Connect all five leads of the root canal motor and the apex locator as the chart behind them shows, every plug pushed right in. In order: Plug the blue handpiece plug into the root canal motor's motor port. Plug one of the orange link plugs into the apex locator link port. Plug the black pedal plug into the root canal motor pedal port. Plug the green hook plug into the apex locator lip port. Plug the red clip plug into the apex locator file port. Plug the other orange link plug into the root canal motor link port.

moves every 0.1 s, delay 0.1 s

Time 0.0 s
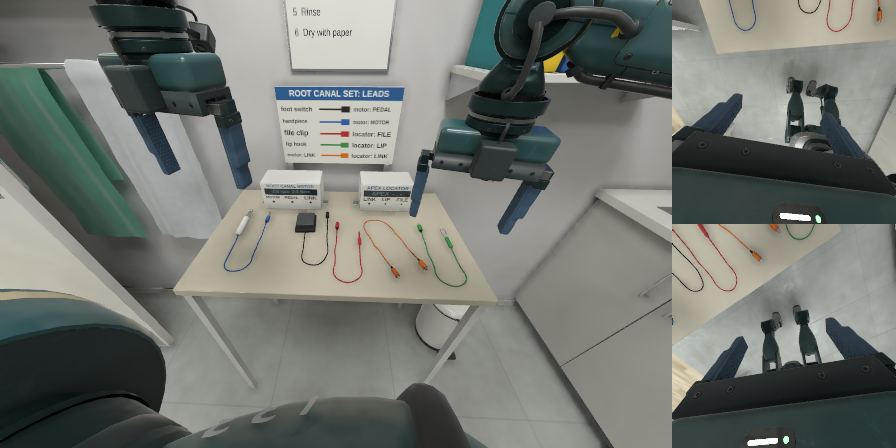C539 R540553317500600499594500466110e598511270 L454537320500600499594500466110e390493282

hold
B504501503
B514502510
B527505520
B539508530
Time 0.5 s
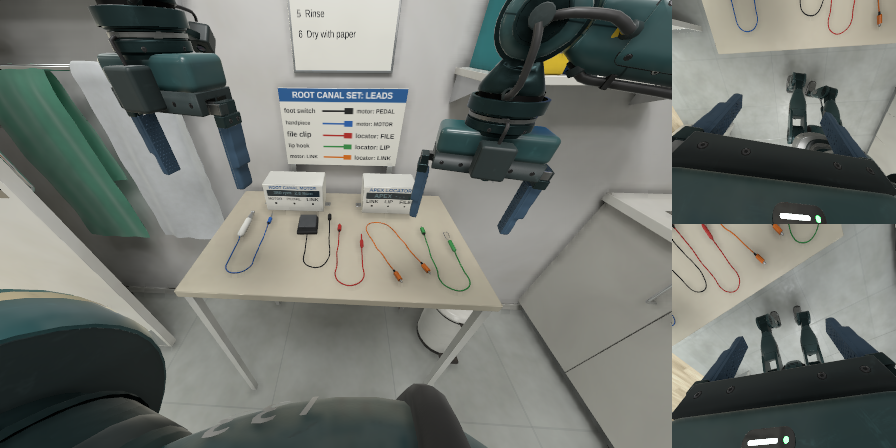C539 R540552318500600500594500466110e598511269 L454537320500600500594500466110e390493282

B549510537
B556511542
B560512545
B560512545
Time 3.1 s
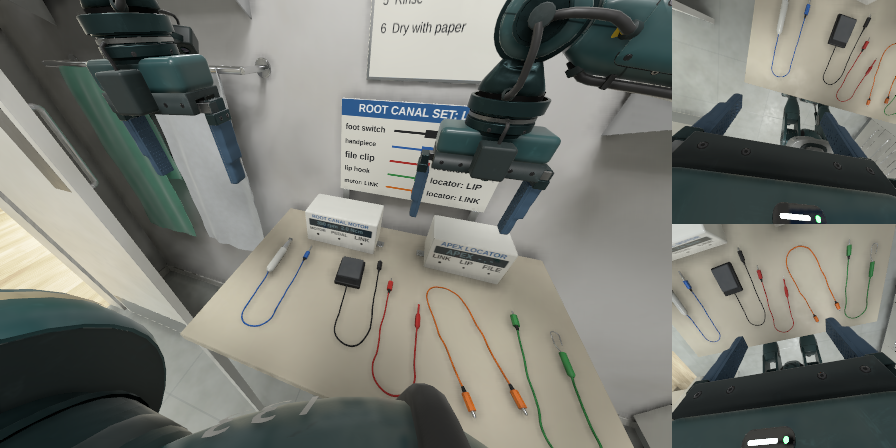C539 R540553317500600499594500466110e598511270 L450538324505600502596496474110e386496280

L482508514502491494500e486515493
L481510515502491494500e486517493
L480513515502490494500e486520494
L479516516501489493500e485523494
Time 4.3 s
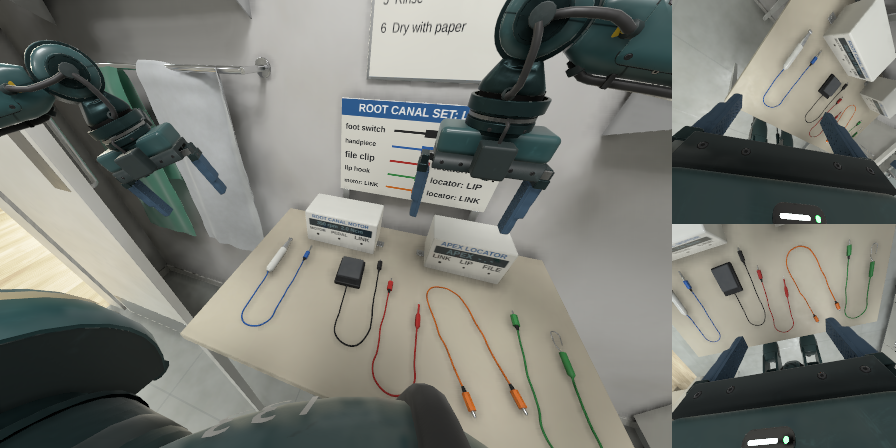C539 R540552317500600499594500466110e598511270 L430563345533594511593465514110e371528278

L515537515499499496500e502529517
L521536514499500497500e506525520
L525535512499501499500e507524522
Re500500500 L528534512500503500500e511521524
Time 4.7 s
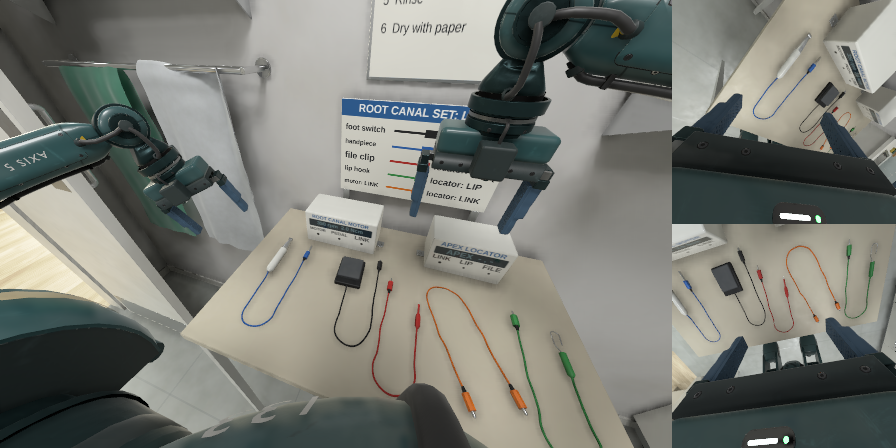C539 R540553317500600499594500466110e598511270 L436580351539591510590459516110e372541285

L531531511501504500500e512515525
L534529511502506502500e515513527
L534527509502507503500e517510527
L532524507503507504500e518505526
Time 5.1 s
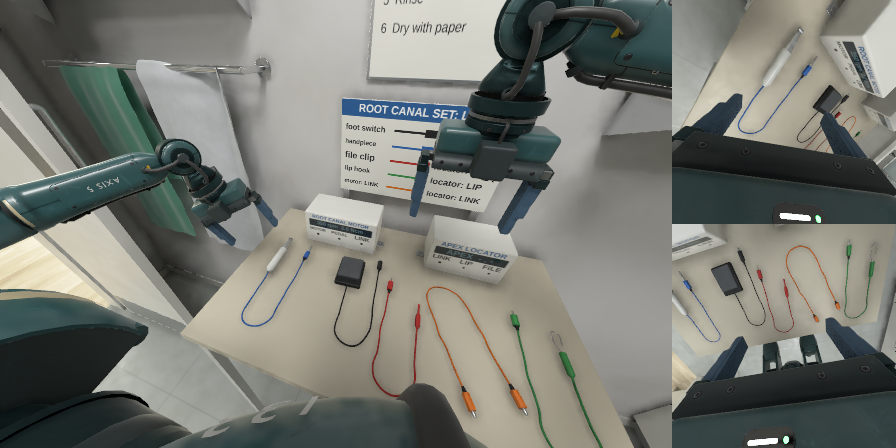C539 R540552317500600499594500466110e598511270 L450593356539592508591460510110e378548296

L530521506504507505500e519502525
L528518506505507506500e519497524
L525515506505508506500e519495522
L522513507506508507500e518491520
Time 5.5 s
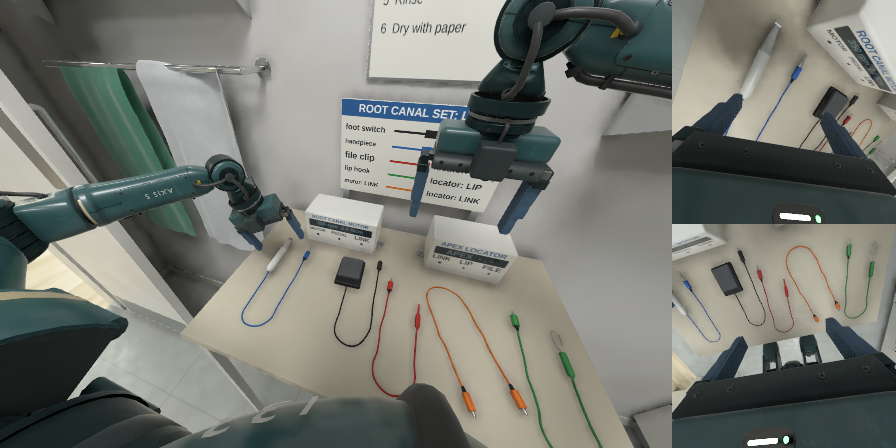C539 R540552317500600499594500466110e598511270 L463603359533594509594467498110e386549308

L519512506506507507500e519489519
L515509507507507507500e517489516
L512507507507507507500e517488515
Re500501500 L509506507507506507500e516487513
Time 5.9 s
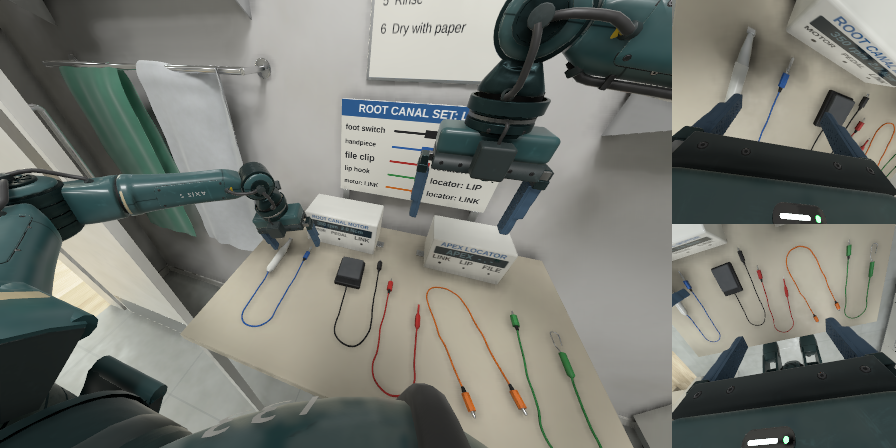C539 R540553317500600499594500466110e598511270 L472608362525596515596478484110e394545316

L506504508506505507500e514487510
L504503508506505507500e513489509
L503502507505504506500e511489507
L502501506505503505500e511488506
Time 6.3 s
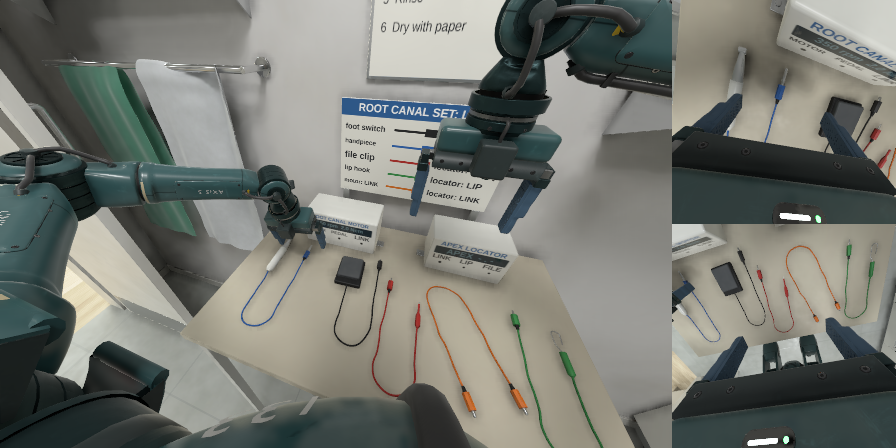C539 R540553317500600499594500466110e598511270 L475611366515596523596491474110e402539321

L501500506504503504500e508490504
L500499505503503503500e504494502
L500500503502502502500e504496502
L500501502502500502500
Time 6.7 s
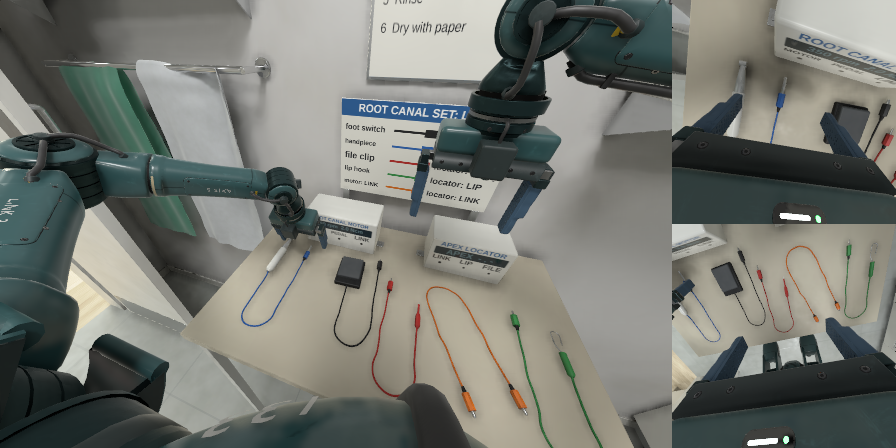C539 R540552317500600499594500466110e598511270 L475611368511595528595498470110e404536322

L500500501501500501500
hold
hold
L500502500500500500460
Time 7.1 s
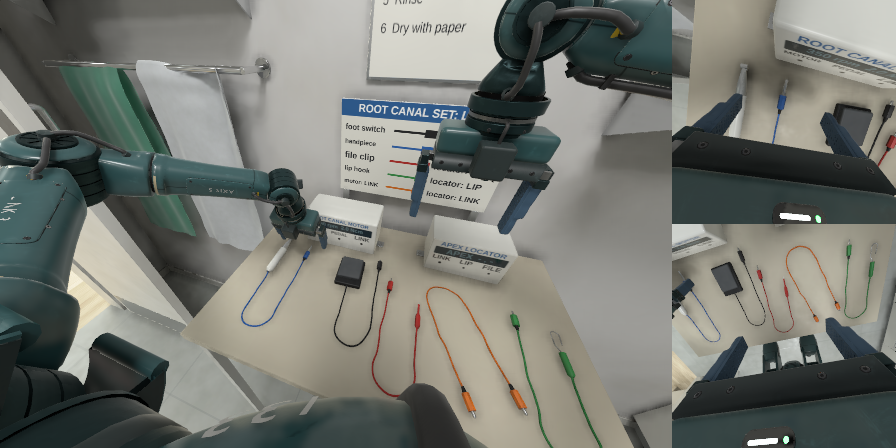C539 R540553317500600499594500466110e598511270 L475611368510595529595500469110e405535323

L500504501500500500460
L500505501500500500460
L500505500500500500460
L500505500500500500460
